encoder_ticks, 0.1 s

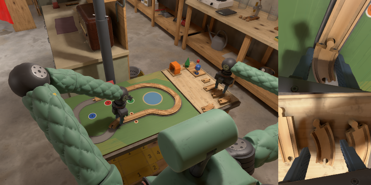R joints 66 94 -63 114 93 -92 -82, 559 -653 60, 0 0 -100, -98 -20 0, 56. L joints 135 20 -141 122 117 -54 173, 619 83 41, -1 13 -99, -98 -18 -2, 40. Torso joints 446. Base. Camera -121 265 965, 67 -29 -68, -41 -91 -2
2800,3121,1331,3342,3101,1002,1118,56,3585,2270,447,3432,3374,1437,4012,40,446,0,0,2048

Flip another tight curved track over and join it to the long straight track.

2800,3121,1331,3342,3101,1002,1118,56,3584,2273,445,3432,3371,1438,4011,25,445,0,0,2048
